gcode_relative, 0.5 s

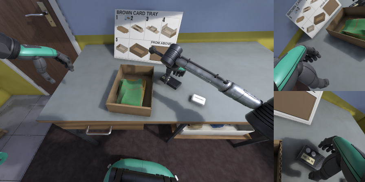R 603 -112 818, 1 1 -100, 79 -61 0, 79, tips 15 0 125, 21 94 126, 4 94 125, -13 94 121, -27 92 108. L 430 361 955, 0 0 -100, -93 38 0, 67, tips 15 -6 125, 21 -88 126, 4 -88 125, -13 -88 121, -27 -90 109. Base. Head 8 40. Camera 171 12 1221, 61 11 -79, 13 -99 -3

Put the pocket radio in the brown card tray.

T1 G91 G1 X-0.4 Y0.0 Z-14.8 A0.0 B0.0 C0.0 S67.2
T1 M100 (thumb) 0.3 7.3 0.1
T1 M100 (index) 0.0 -3.0 0.0
T1 M100 (middle) 0.0 -2.1 0.0
T1 M100 (ring) -0.1 -1.2 0.0
T1 M100 (little) -0.2 -1.4 0.3
T2 G91 G1 X0.0 Y0.0 Z0.0 A0.0 B0.0 C0.0 S67.3
